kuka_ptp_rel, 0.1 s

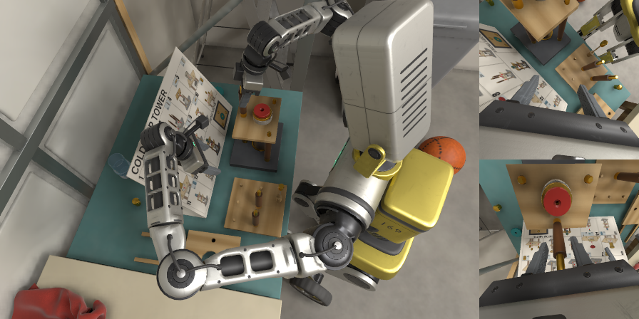R joints 105 29 -76 104 -83 96 -138, 428 -55 281, 22 15 -96, -56 83 0, 44. L joints 105 47 -94 94 -52 89 -74, 414 144 227, -25 -39 -88, -84 55 0, 76. Torso joints 284. Base. Camera 112 405 971, 28 -36 -89, -85 -53 -5

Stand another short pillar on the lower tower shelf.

R: PTP_REL {A1 1.62, A2 -0.81, A3 1.03, A4 -2.03, A5 1.36, A6 1.68, A7 -0.59}
